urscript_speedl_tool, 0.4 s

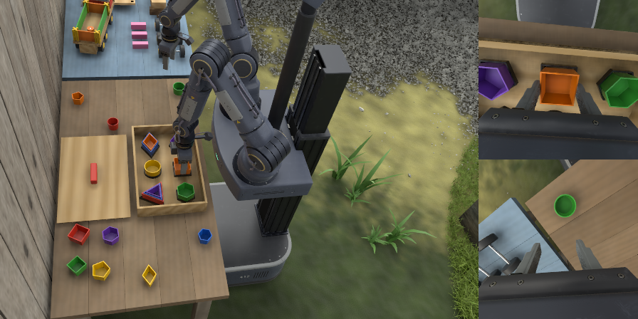R -101 1308 1490, 0 100 0, -31 0 -95, 59. L -9 1393 1036, 0 100 0, 19 0 -98, 58. Base. Camera 1439, 11 79 61, 99 -14 0

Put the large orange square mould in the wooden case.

speedl(in_tool([0.000, 0.000, 0.000, 0.00, 0.00, 0.00]), a=5) # right
rq_move(118) # right
speedl(in_tool([-0.001, -0.001, 0.012, 0.00, 0.00, 0.01]), a=5) # left
rq_move(85) # left
set_base([0.000, 0.000, 0.000])
